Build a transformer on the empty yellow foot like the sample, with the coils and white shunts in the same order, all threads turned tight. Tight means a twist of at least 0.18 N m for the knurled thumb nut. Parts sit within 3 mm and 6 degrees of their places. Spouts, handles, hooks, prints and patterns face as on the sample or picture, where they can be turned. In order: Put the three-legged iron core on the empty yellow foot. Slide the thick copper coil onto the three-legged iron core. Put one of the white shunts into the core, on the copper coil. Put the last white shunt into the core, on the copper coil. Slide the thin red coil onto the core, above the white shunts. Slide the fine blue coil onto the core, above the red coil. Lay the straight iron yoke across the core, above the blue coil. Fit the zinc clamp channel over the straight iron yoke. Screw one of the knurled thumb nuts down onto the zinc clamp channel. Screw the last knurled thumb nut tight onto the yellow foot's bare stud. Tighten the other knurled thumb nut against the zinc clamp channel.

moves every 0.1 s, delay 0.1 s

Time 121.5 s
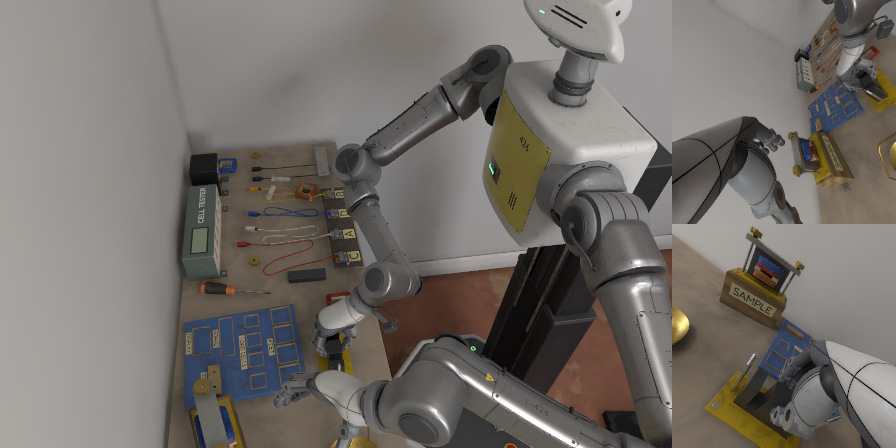C545 R499762404498600497401498484024t515529634i525570635m505569635r489547560e515703498 L492694329456587476561509421104t509510633i525388635m506387635r489387631e611669300

Rt497540482
Rt497540482
Rt496540482
Rt496540482
R501496501t496540482
Rt496540482
Rt496540482
Rt496540482
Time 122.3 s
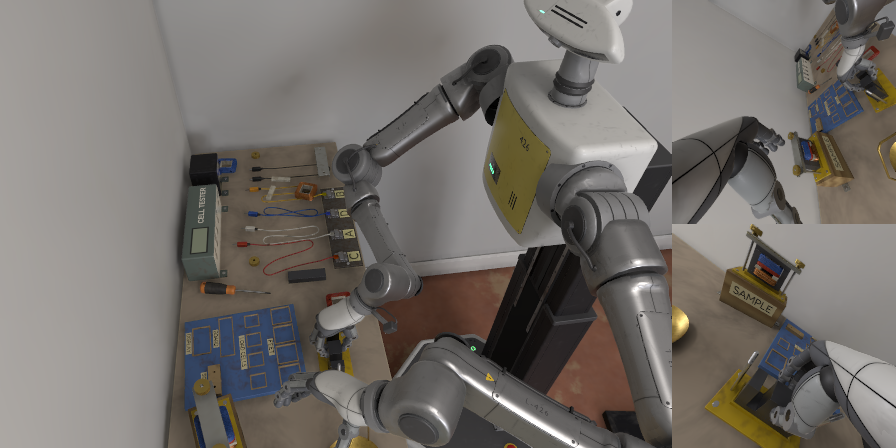C545 R499762404498600497401498484024t515529634i526569635m505569635r489547560e515703498 L492694329456587476561509421104t509510633i525388635m506387635r489387631e610669300

Rt496540482
Rt496540482
Rt496540482
Rt495540482
R501499501t499535487i497483494m500480490
Rt497517495i499492498m501491496
Rt500500499i501500500m500500501
Rt500499500i501500500m500501500
Ri500501500m499501500
Rt500501500i500501500
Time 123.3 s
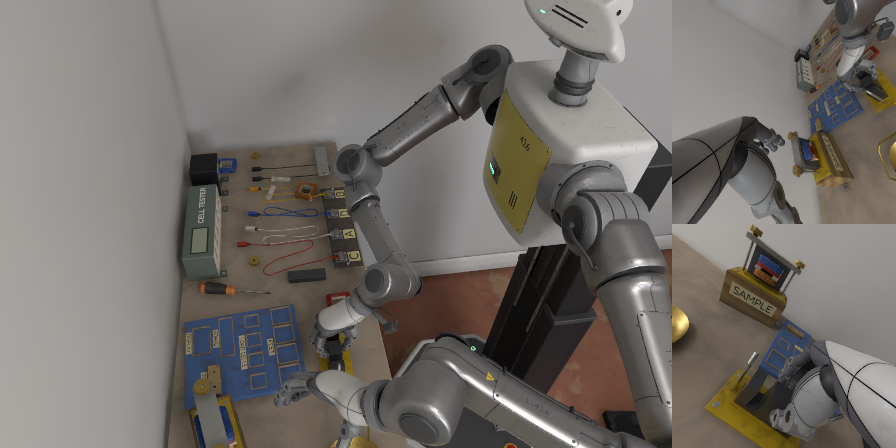C545 R499762404498600497401498484029t514526634i526571635m506571636r489547560e515703498 L492694329456587476561509421104t509510633i525388635m506387635r489387631e610669300

Rt500500499i500502500m500502500
R501499502t499496500i500506500m500506500r500499502
Rt499495500i500507500m501507500r500498505
Rt499497501i500504500r501497507
Rt500500501r501498507
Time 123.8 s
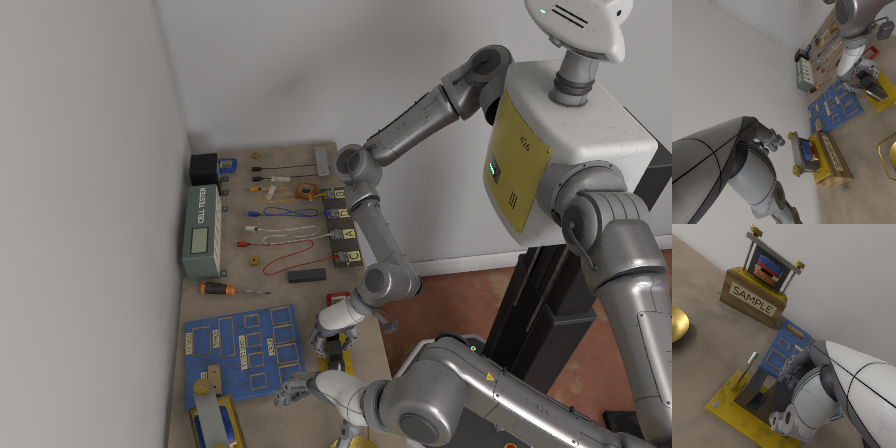C545 R499762404498600497401498484039t514522634i526577635m506577636r489545564e515703498 L492694329456587476561509421104t509510633i525388635m506387635r489387631e610669300

R501494501t500502500r500499505
R501487502r500500503
R499481515499501503500t500497500i500504500m500503500r500500502
R498479531498502506500t499493500i500508500m500507500e493495528
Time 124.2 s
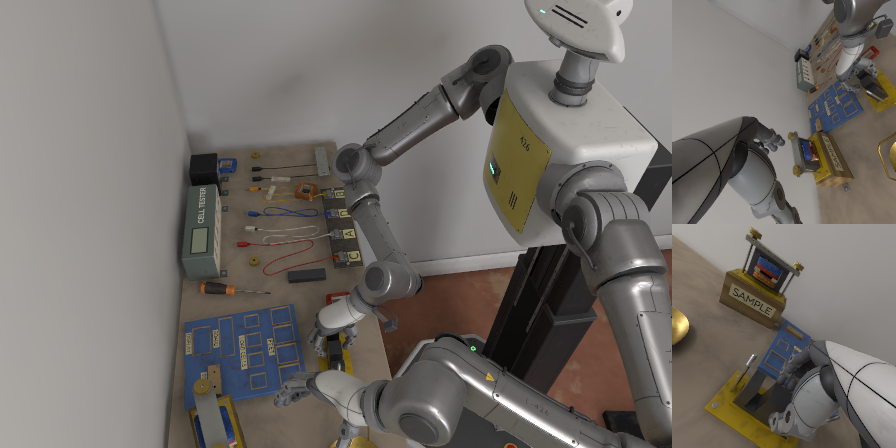C545 R499759404498600497401497484038t514523634i526578635m506579636r489543570e514702500 L492694329456587476561509421104t509510633i525388635m506387635r489387631e610669300

R496483546497504509500t498490500i500510500m500510500e494497540
R495489553496504510500t498489500i500511500m500511500e498499547
R495493556496504511500t498489500i500511500m500511500e502500550
R495495556496504511500t499491500i499509500m500508500e505499551
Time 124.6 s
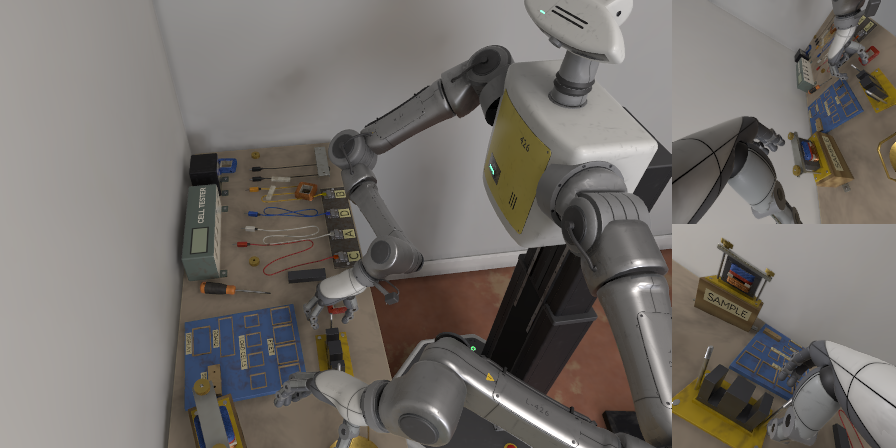C545 R496752423484598492402484490062t512512634i526590636m506590636r489543571e513701519 L492694329456587476560509421104t509510633i525388635m506387635r489387631e610669300

R494496556496504511500e508497550
R494496556496505511500i500502500e510496550
R495495556496505511500e512494549
R495496556497504510500e514492549
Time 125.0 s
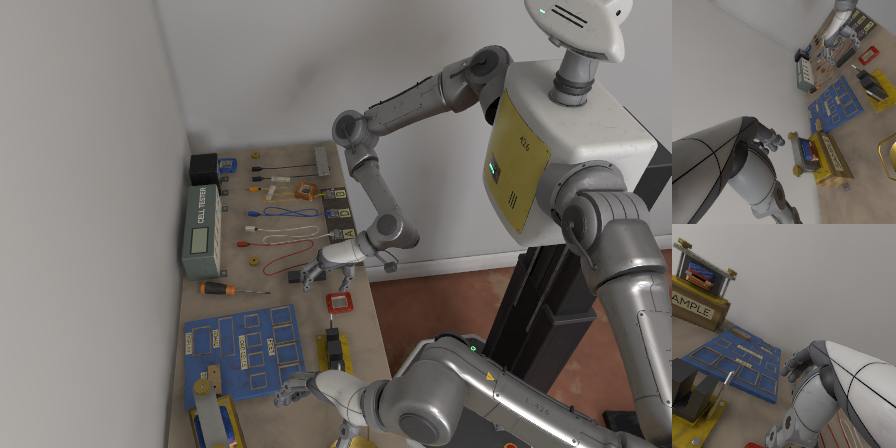C545 R493750446468594488405468498076t511505634i526597636m506596636r489543571e517699541 L492694329456587476560509421104t509510633i525388635m506387635r489387631e611669300

R494497556497504509500e516489548
R494498556497504508500e518486547
R494498555498504506500e518482545
R493498555498505504500e518479543
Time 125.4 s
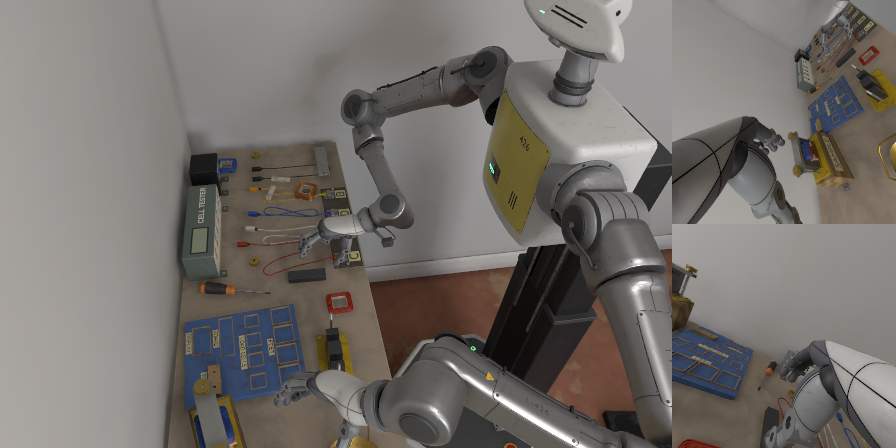C545 R490749468456589486410456504076t511505634i526597636m506596636r489543571e524693561 L492694329456587476560509421104t509510633i525388635m506387635r489387631e611669300

R493500555499505501500e518476541
R492500555500504499500e519472540
R492500555500504497500e519469537
R492501555500505495500e518466534
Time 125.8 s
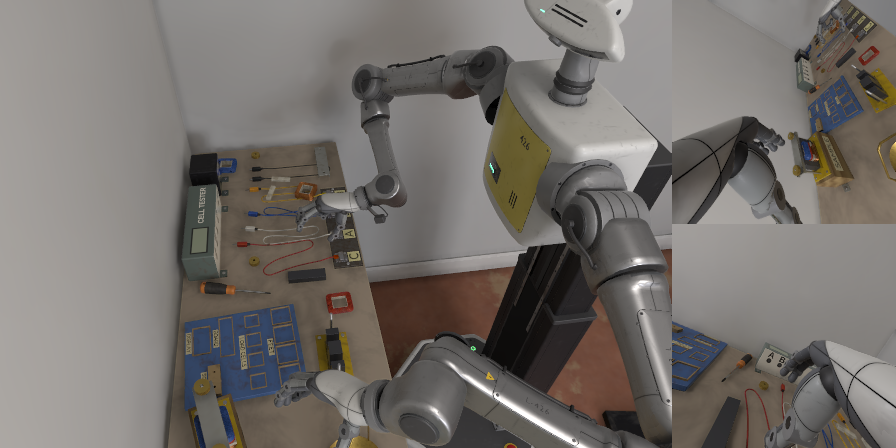C545 R486749491455588488411456510076t511505634i526597636m506596636r489543571e533682578 L492694329456587476561509421104t509510633i525388635m506387635r489387631e611669300

R491502554501505493500e517464530
R490502554502504491500e517463526
R491503554502504489500e517463523
R491503554502504488500e517464520
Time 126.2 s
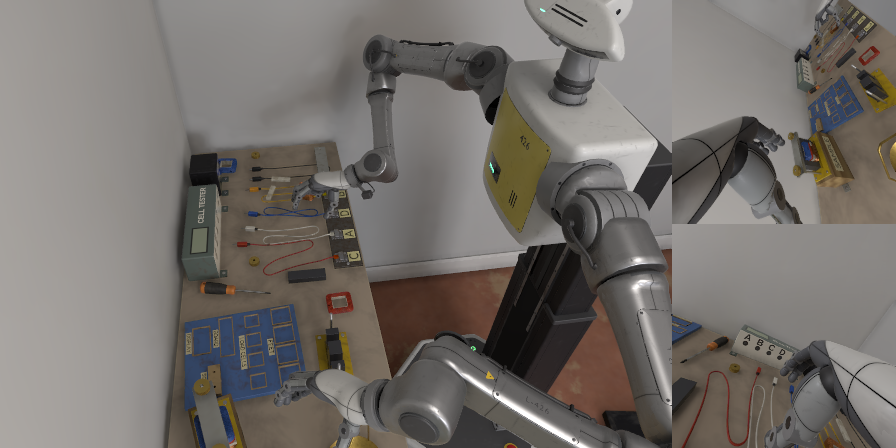C545 R482750514464593492407466515076t511505634i526597636m506597636r489543571e540667590 L492694329456587476561509421104t509510633i525388635m506387635r489387631e610669300

R491503553502504489500e515465516
R491503553502504489500
R491504554503504488500
R490504554503504488500
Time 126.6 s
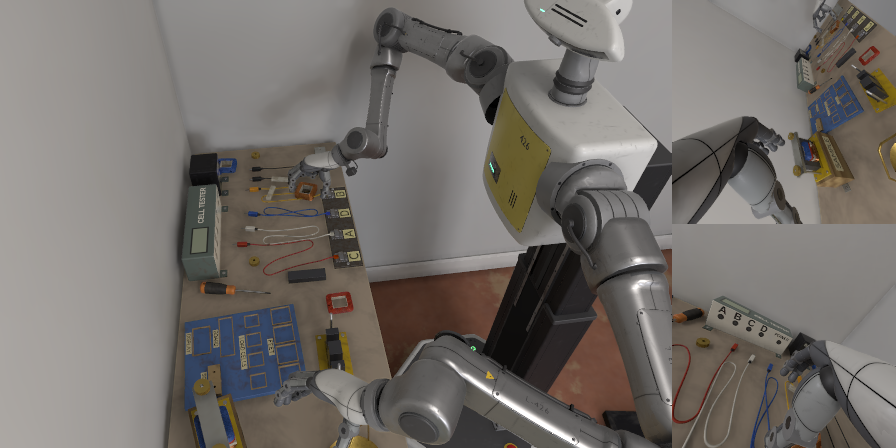C545 R479752537480598496404482520076t511505634i526597636m506597636r489543571e547653596 L492694329456587476561509421104t509510633i525388635m506387635r489387631e610669300

R491508551502504489500e506483504
R492514547502504490500e499490500
R494520534502503493500
R498524517
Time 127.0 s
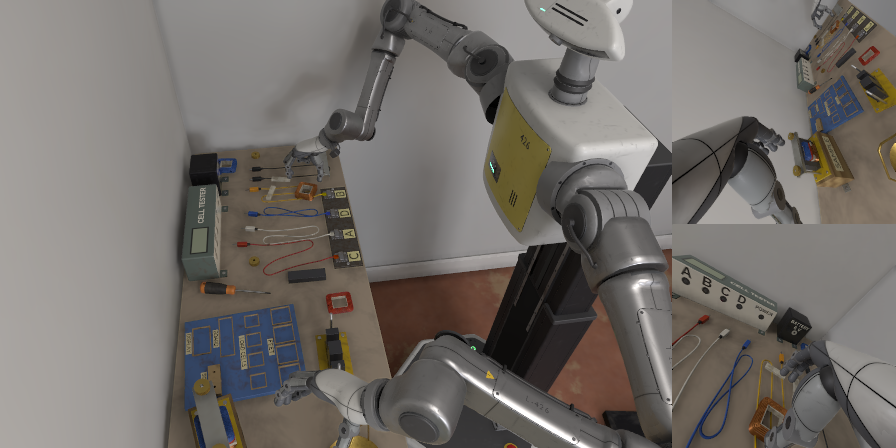C545 R476757557496600500403496525076t511505634i526597636m506597636r489543571e548649597 L492694329456586476561509421104t509510633i525388635m506387635r489387631e610669300

R501519504
R501510500
hold
hold
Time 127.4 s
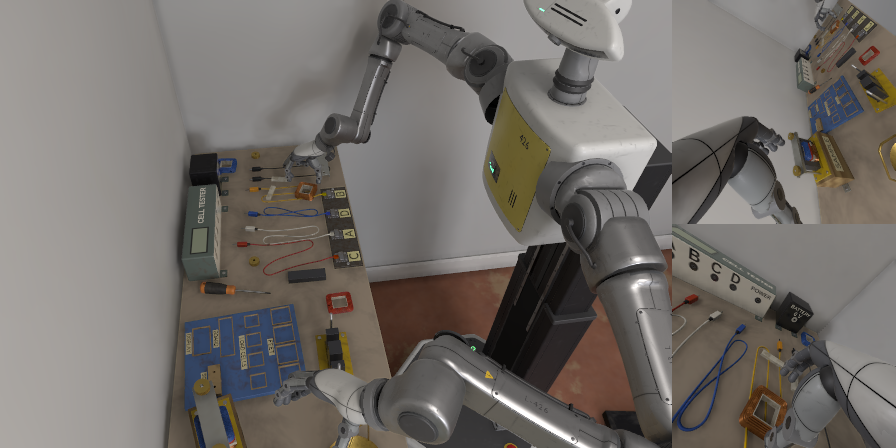C545 R475764560498600500403498526076t511505634i526597636m506597636r489543571e547652596 L492694329456587476561508421104t509510633i525388635m506387635r489387631e611669300

hold
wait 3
R501500500
R501500499
hold
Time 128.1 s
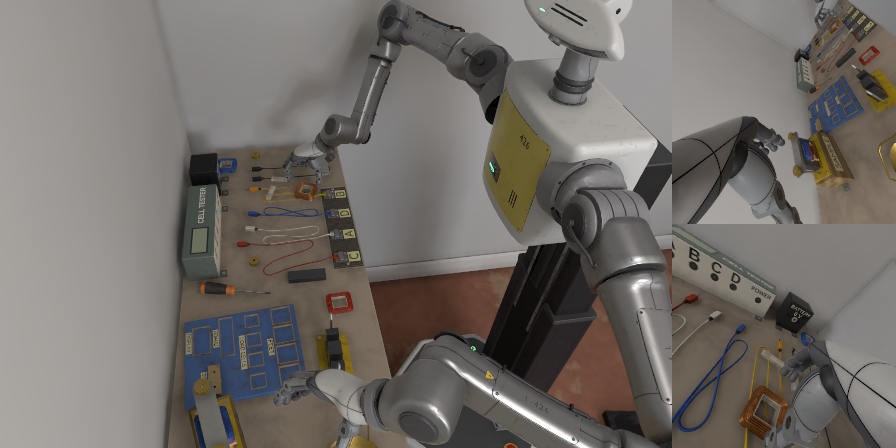C545 R475764560497600500403497526076t511505634i526597636m506597636r489543571e547653596 L492694329456587476561508421104t509510633i525388635m506387635r489387631e611669300

hold
R501505500
R501511500
R501517500
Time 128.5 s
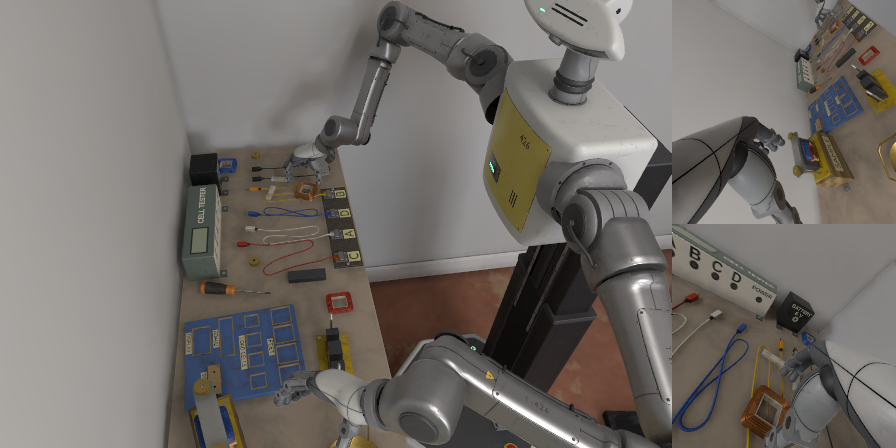C545 R475767559497600500403497526076t511505634i526597636m506597636r489543571e547655596 L492694329456587476561508421104t509510633i525388635m506387635r489387631e611669300

R501520500
R502519500e492513494
R501513500e494511495
R501506499
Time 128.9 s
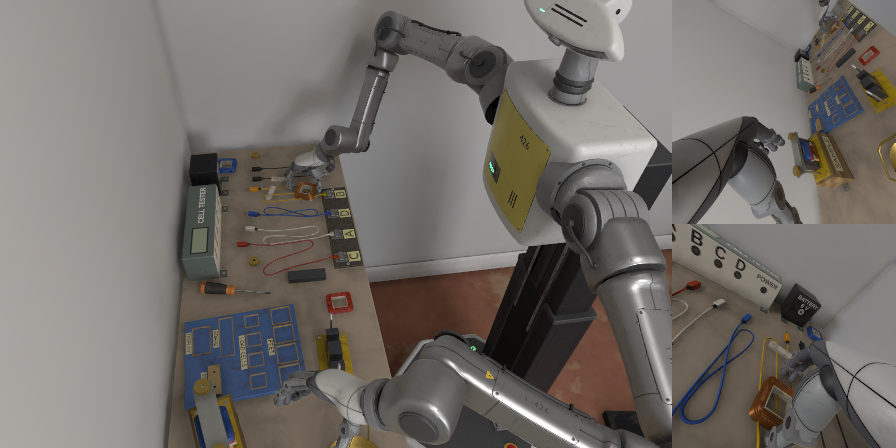C545 R475774559497600500403497526076t511505634i526597636m506597636r489543571e545660594 L492694329456587476561508421104t509510633i525388635m506387635r489387631e610669300

hold
hold
R501499501i500499500m500498500
Rt501503500i500496500m500495500
hold
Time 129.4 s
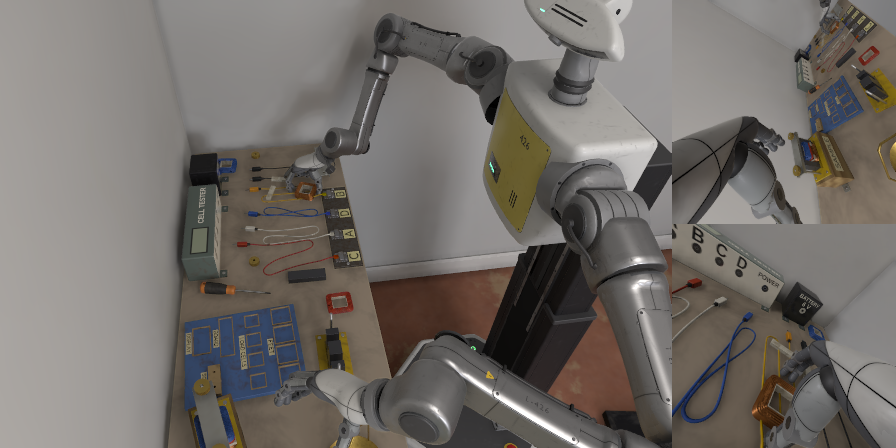C545 R475775559497600500403497526075t511505634i526597636m506596636r489543571e545661594 L492694329456587476561508421104t509510633i525388635m506387635r489387631e610669300

Rt501503500i500496500m500495500
Rt501503500i500496500m500495500
Rt500499500i500496500m500495500
Ri500495500m500494500
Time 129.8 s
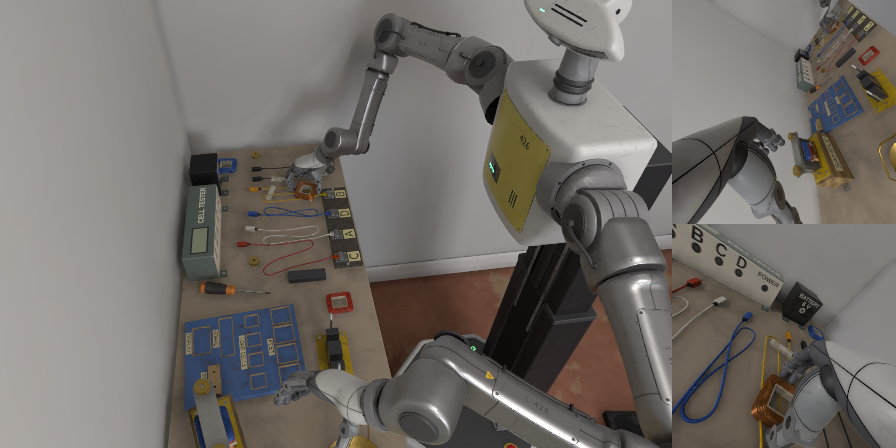C545 R475775559497600500403497526066t512508634i526591636m506589636r489543571e545661594 L492694329456587476561508421104t509510633i525388635m506387635r489387631e610669300

Ri500495500m500494500
Ri500495500m500498500
Ri500495500m501500499
Ri500495500
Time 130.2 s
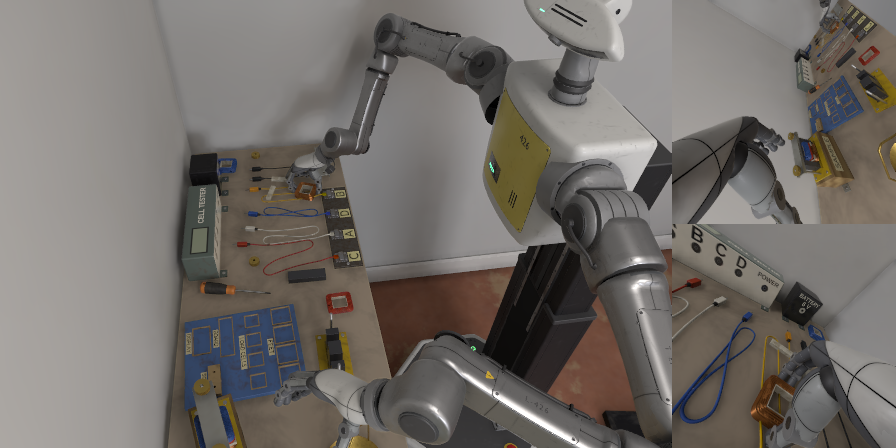C545 R475775559497600500403497526063t511506634i526585636m506584636r489543571e545661594 L492694329456587476561508421104t509510633i525388635m506387635r489387631e610669300

Ri500498500
Rt500508500i499497499m500495499r500500499
Rt501516500i499494499m499492499r500500497
Rt501522499i499490499m499490498
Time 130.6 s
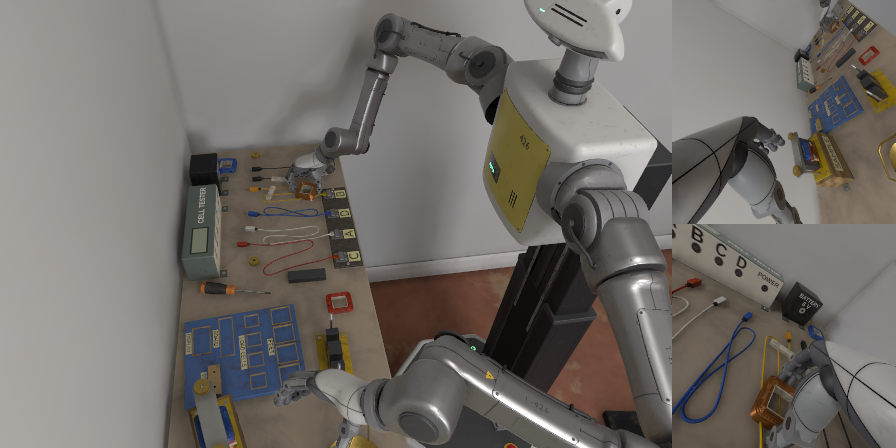C545 R475775559497600500403497526060t511507634i526583635m507583635r489543571e545661594 L492694329456587476561508421104t509510633i525388635m506387635r489387631e611669300

Rt501521499i499490499r500500497
Rt501521498i499489498m500489498r500500497
Rt501521498r500500497
Rt501521498r500500497
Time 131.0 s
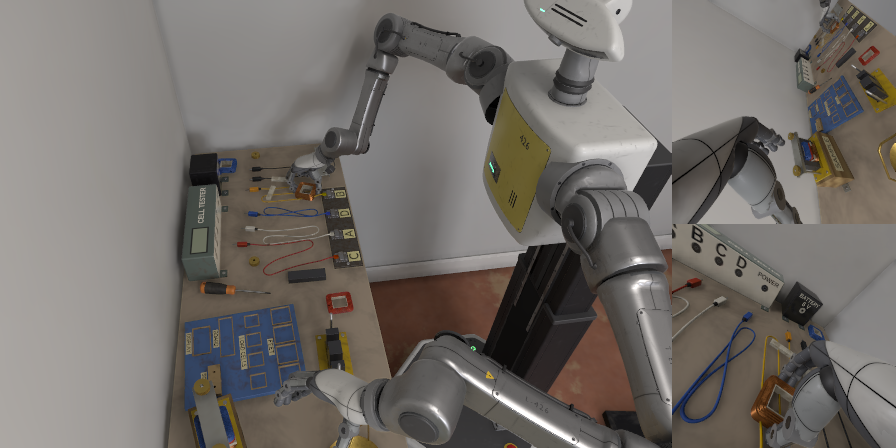C545 R475775559497600500403497526058t512508634i525582635m507582635r489543566e545661594 L492694329456587476561508421104t509510633i525388635m506387635r489387631e610669300

R501498500t501522498r500501497
R501491500t501522498r500501497
R501481500t500522498r500501497
R501466500t500522498r500501498
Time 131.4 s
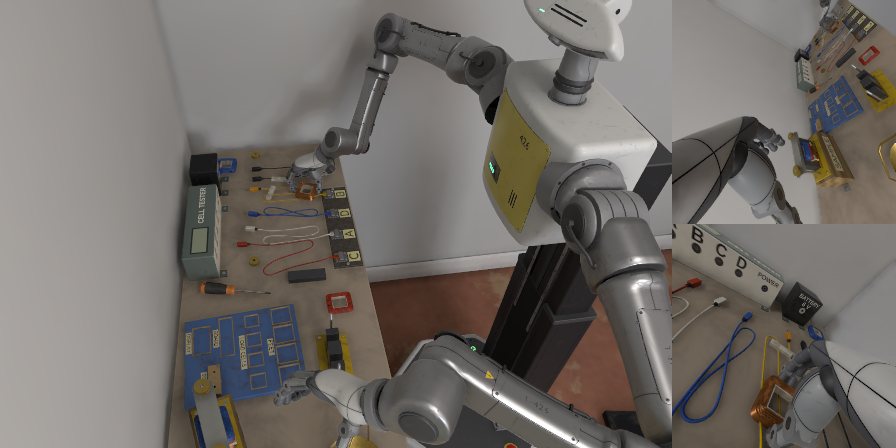C545 R475773559497600500403497526058t512508634i525582635m507582635r489544563e546658595 L491694329456587476561508421104t509510633i525388635m506387635r489387631e610669300

R501452499t500522498
R501445499t500522498r500502499e508460506 Le498501500
R502444495t500522498
R503451482500499499500t500522498
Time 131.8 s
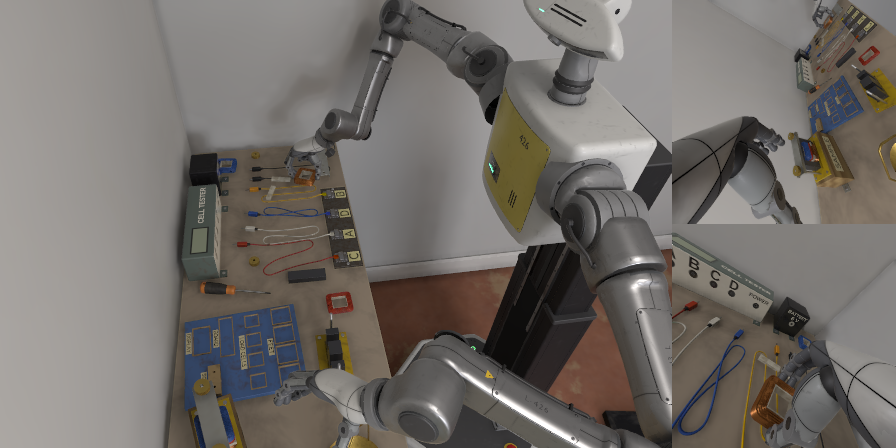C545 R475754559497600500403497526058t512508634i525582635m507582635r489546561e550643598 L492694329456586476561508421104t509510633i525388635m506387635r489387631e611669300

R505460468500498499500t500522498
R507474456500497500500t500522498
R508486448500496500500t500522498e479504490
R509493445500496499500t500522498e472510486
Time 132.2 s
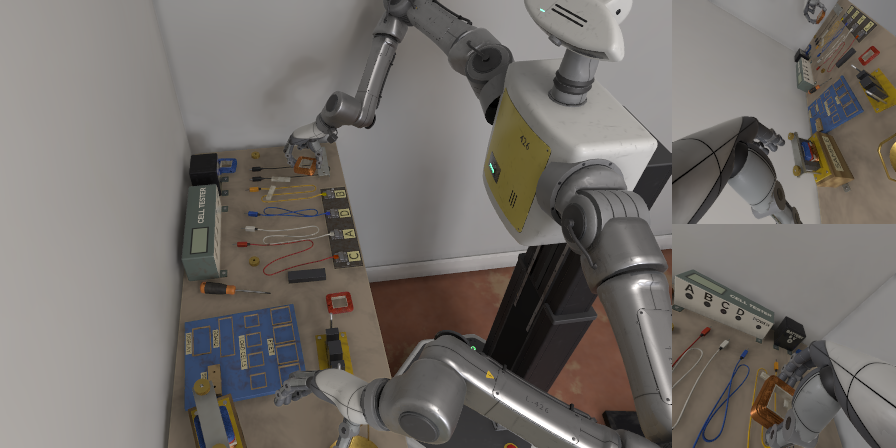C545 R478740545497600500403497523058t512508634i525582635m507582635r489547560e547640596 L492694329456587476561508421104t509510633i525388635m506387635r489387631e610669300

R509493445500496500500t500522498e470512483
R509493445500495500500t500522498
R510494446500495500500t499522498
R509493445499496500500t499522498
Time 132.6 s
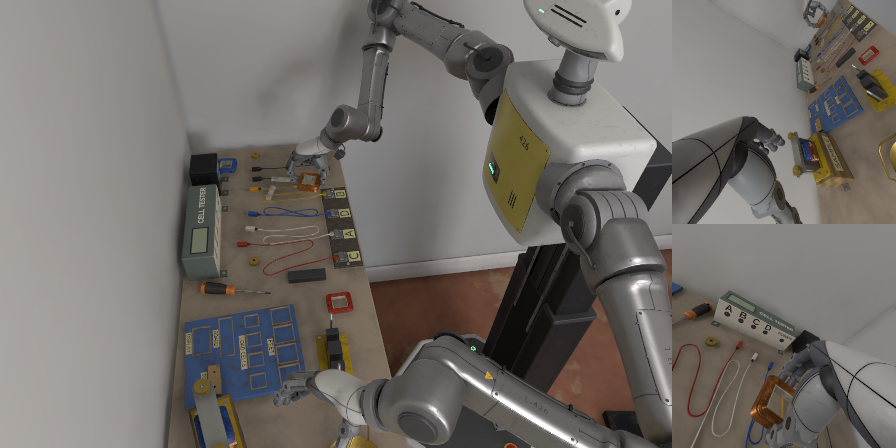C545 R481737521498600500401498516058t512508634i526582635m507582635r489547560e535646589 L491694329456587476561508421104t509510633i525388635m506387635r489387631e610669300

R510495446500496500500t499522498e464516470
R510495445500496500500t499522498e462513465
R509495445500496500500t499522498
R509496446499496499500t499522498
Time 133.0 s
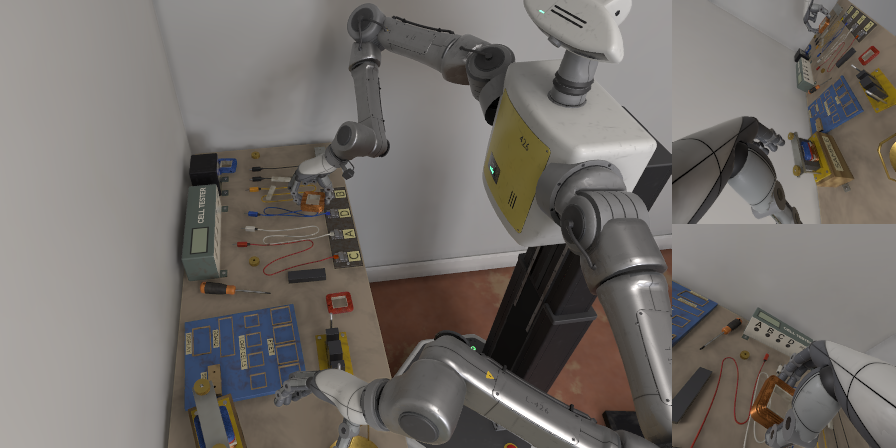C545 R484735498497600500401497511058t512508634i526582635m507582635r489547560e520652575 L492694329456587476561508421104t509510633i525388635m506387635r489387631e610669300

R510498446499496499500t499522498m500490497e468515456
R509498446500496500500t499522498e469514453
R509499446500495500500t499522498e473516450
R509501446500495500500t499522498e476514450
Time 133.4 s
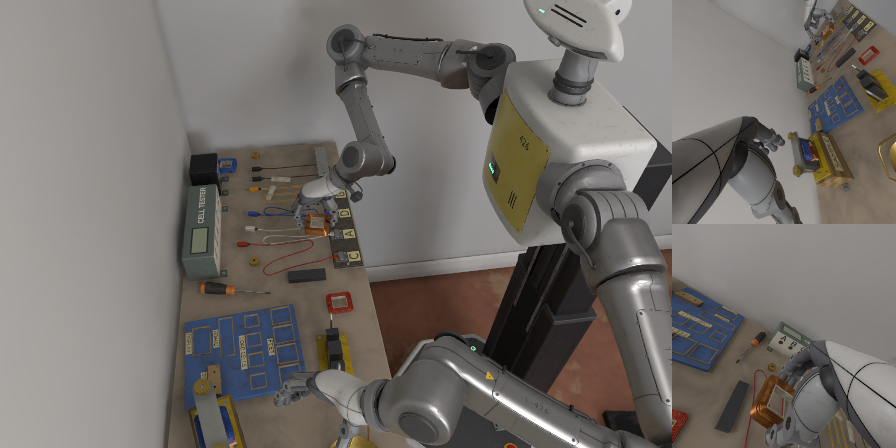C545 R488735475498600500400498505058t512508634i526582635m507582635r489547560e507659556 L492694329456587476561508421104t509510633i525388635m506387635r489387631e611669300

R510501446499496500500t499522498e479513447
R510502446499496500500t499522498e483514447
R509503447499496500500t499522498e487513447
R509503447500496500500t499522498e490512447
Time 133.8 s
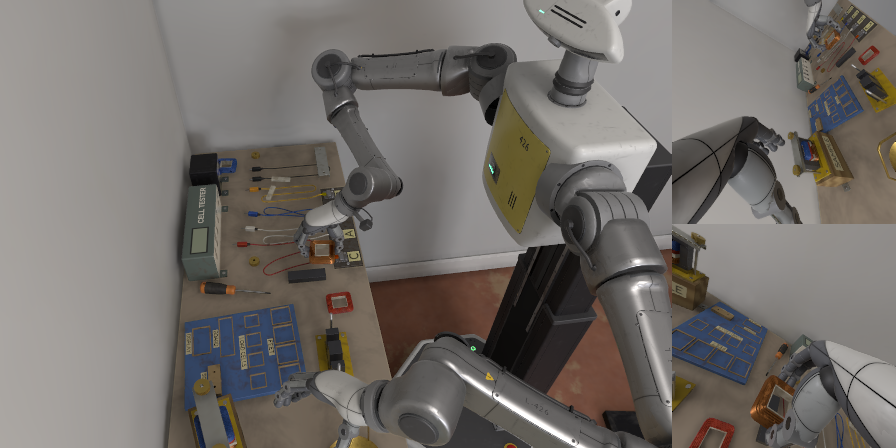C545 R491737452498600500400498499058t512508634i526582635m507582635r489547560e500665534 L492694329456587476561508421104t509510633i525388635m506387635r489387631e611669300

R509503447500496501500t499522498e493510447
R510503447499496501500t499522498e496509448
R510504448499496500500t498522498e499508449
R509504447499496500500t498522498e502508449
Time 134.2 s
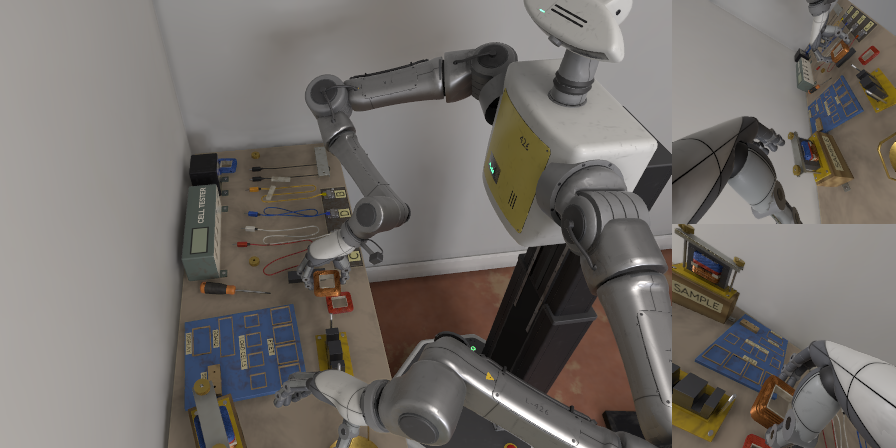C545 R495739429498600500400498493058t512508634i526582635m507582635r489547560e498669511 L492694329456587476561508421104t509510633i525388635m506387635r489387631e611669300

R509505448499496500500t498522498e505508451
R509512452499496500500t498522498e509512454
R508521459499496500500t498522498e511515461
R505527477t498522498i500490499e511518475
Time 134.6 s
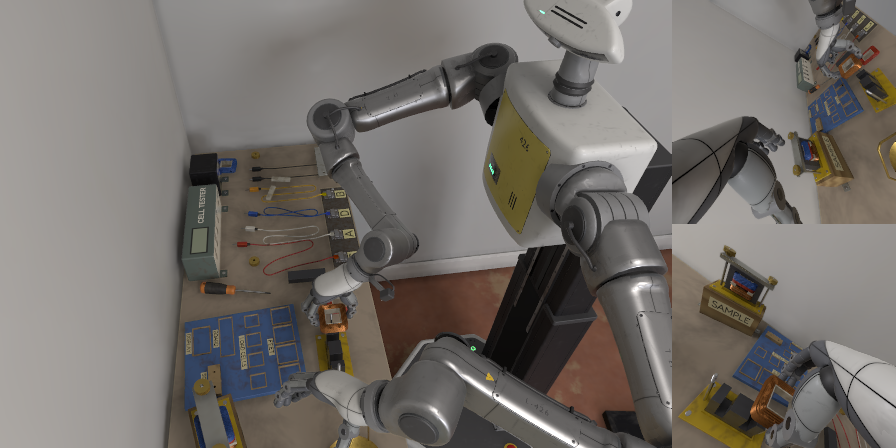C545 R498744407499600500401499488058t512508634i526582635m507582635r489547560e501674492 L492694329456587476561508421104t509510633i525388635m506387635r489387631e610669300

R502526493499499501500t498522498e508516490
R500517502t498522498
R500508503t498522498m499489497
R501503502t498522498
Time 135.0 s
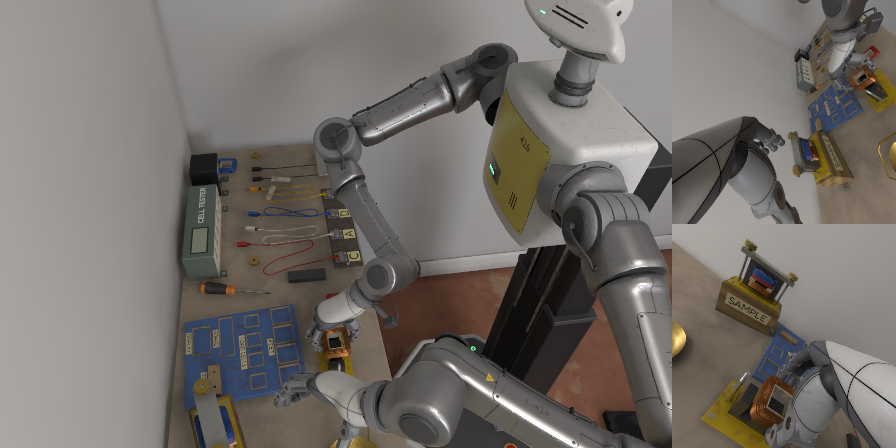C545 R498753402498600500401498486058t512508634i527582636m508582635r489547560e503678490 L492694329456587476561509421104t509510633i525388635m506387635r489387631e610669300

Rt498522498
R501500501t498522498
R501500501t498522498
Rt498522498
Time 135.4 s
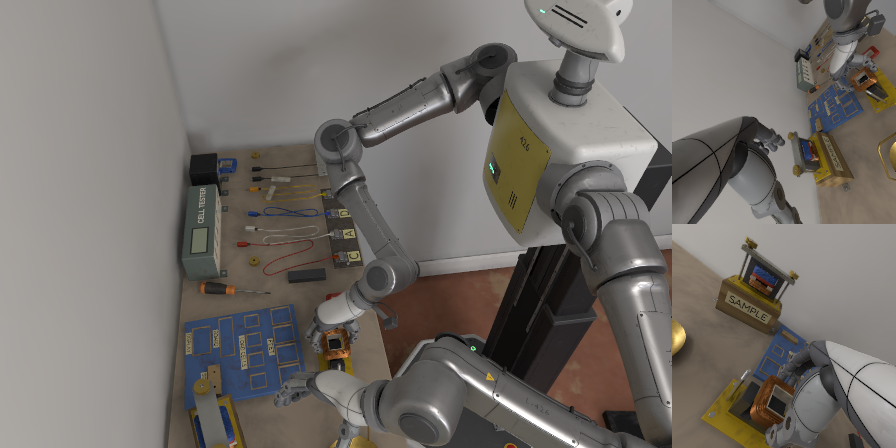C545 R498754402498600499401498486058t512508634i527582636m507582635r489547560e503679490 L492694329456587476561509421104t509510633i525388635m506387635r489387631e611669300

Rt498522498
Rt498522498i498490498
Rt498522498
Rt498522498
Rt498522498
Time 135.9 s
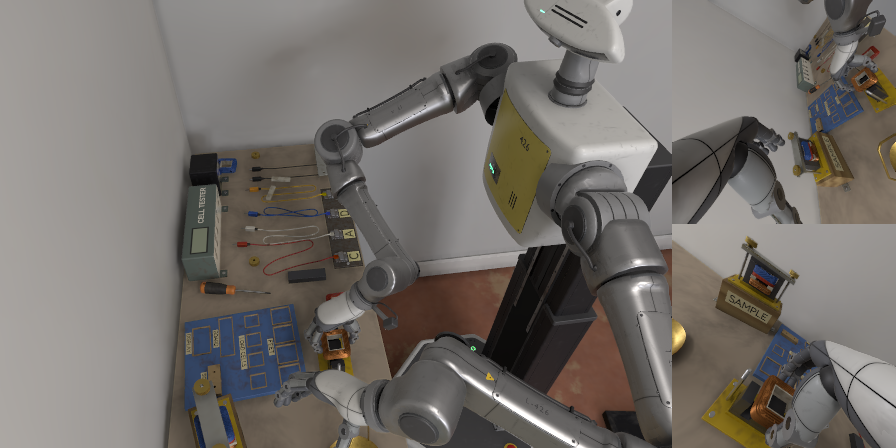C545 R498754402498600499401498486058t512508634i526582635m507582635r489547560e503679490 L492694329456587476561509421104t509510633i525388635m506387635r489387631e611669300

Rt498522498
Rt498522498
Rt498522498
Rt498522498
R501498502t498522498
Rt498522498
Rt498522498
Rt498522498
Rt498522498
Rt498522498
R501500502t498522498
R500502502500499500500t498522498
R500503501t498522498
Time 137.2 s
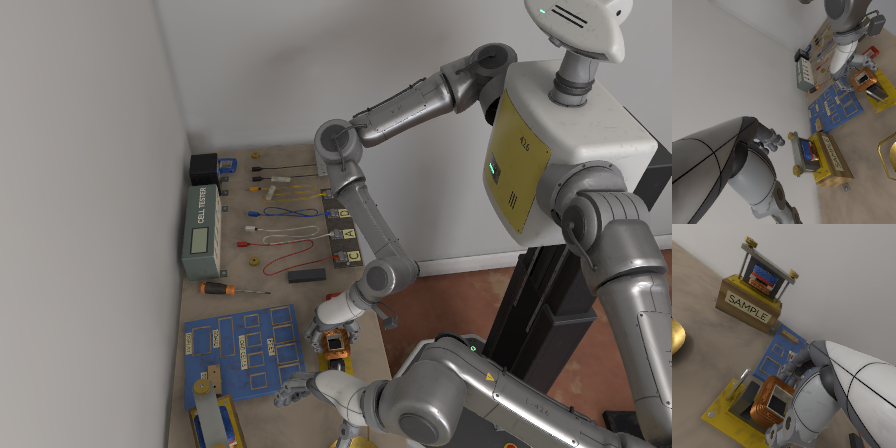C545 R498755403498600499401498486058t512508634i526582635m507582635r489547560e503679490 L492694329456587476561509421104t509510633i525388635m506387635r489387631e611669300

R501503501t498522498
R501504501t498522498
R501504501500500500500t498522498
R501504501t498522498
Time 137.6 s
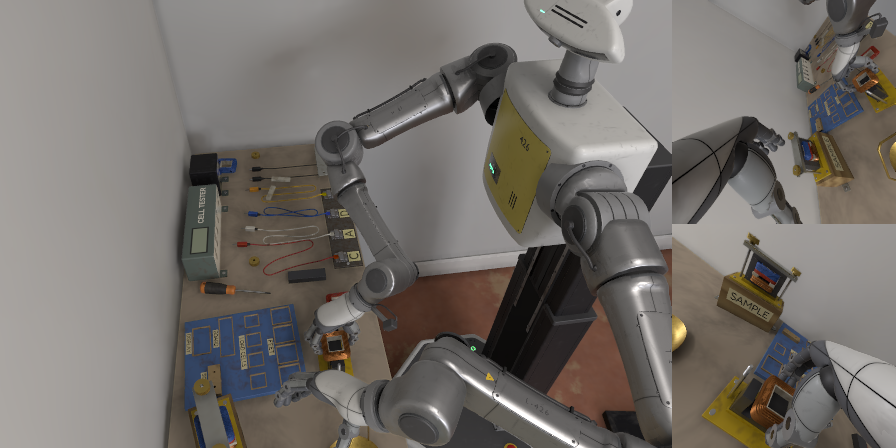C545 R498757403498600499401498486058t512508634i526582635m507582635r489547560e504681490 L492694329456587476561509421104t509510633i525388635m506387635r489387631e611669300

R501504502t497522498
R501504502t497522498
R501505501t497522498
R501505501t497522498
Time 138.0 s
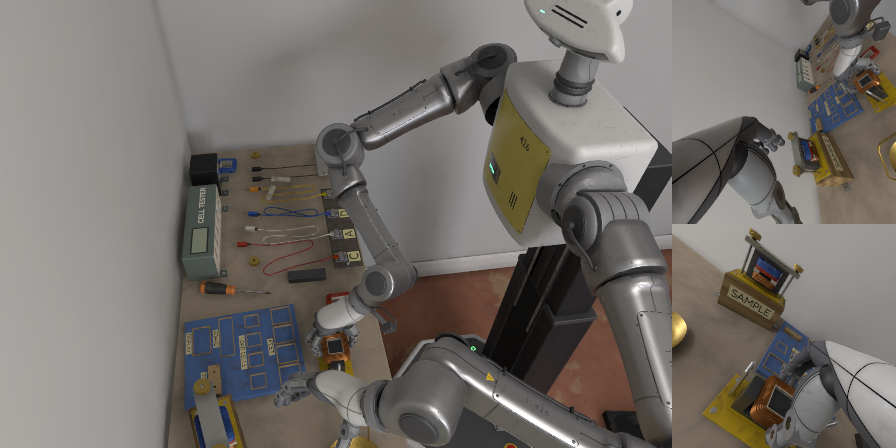C545 R498759403498600500401498485058t512508634i526582635m507582635r489547560e505682490 L492694329456587476561509421104t509510633i525388635m506387635r489387631e610669300

R501504501t497522498
R501504501t497522498
R501504501t497522498e501500497
R501504502t497522498
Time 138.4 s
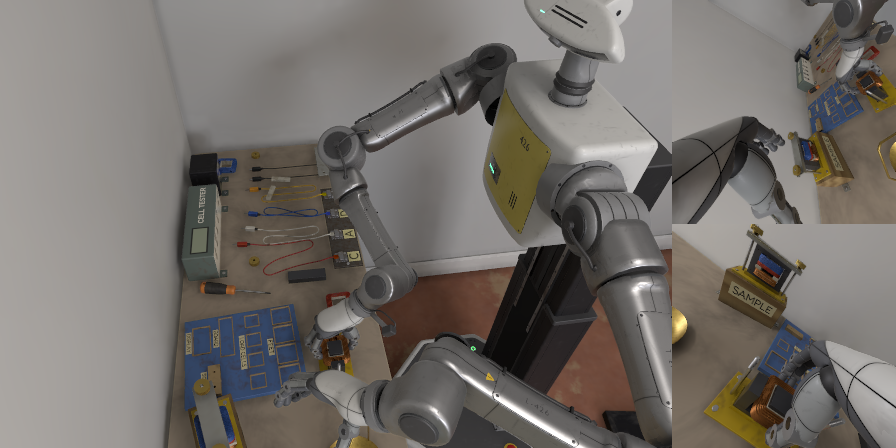C545 R498762403498600500401498485058t512508634i526582635m507582635r489547560e505684489 L492694329456587476561509421104t509510633i525388635m506387635r489387631e610669300

R501503501t497522498
R501504501t497522498
R501504501t497522498
R501505501t497522498
